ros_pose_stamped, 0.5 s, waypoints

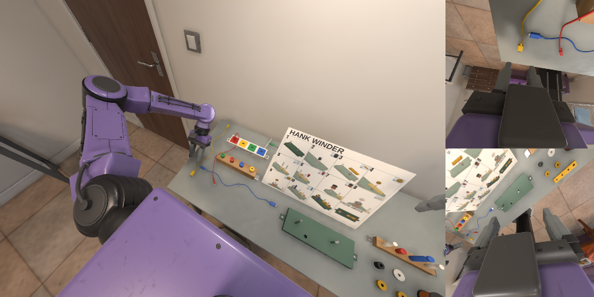R 380 -330 384, 0 0 -100, -48 -88 0, 94. L 358 348 103, -57 -3 -82, 4 -100 1, 36. Base. Camera 111 38 712, 48 30 -82, 53 -85 0
right_pose: {position: {x: 0.3803, y: -0.3298, z: 0.3843}, orientation: {x: -0.968, y: 0.250, z: 0.000, w: 0.000}}
right_gripper: {position: 0.0940}
left_pose: {position: {x: 0.3579, y: 0.3485, z: 0.1025}, orientation: {x: 0.954, y: 0.017, z: -0.299, w: 0.009}}
left_gripper: {position: 0.0358}
base: {forward: 0.0000, left: 0.0000, turn_left: 0.000}

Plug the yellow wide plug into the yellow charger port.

right_pose: {position: {x: 0.3805, y: -0.3298, z: 0.3840}, orientation: {x: -0.968, y: 0.250, z: 0.000, w: 0.000}}
left_pose: {position: {x: 0.3170, y: 0.3467, z: 0.0645}, orientation: {x: 0.901, y: 0.017, z: -0.433, w: 0.012}}
base: {forward: 0.0001, left: 0.0000, turn_left: -0.001}
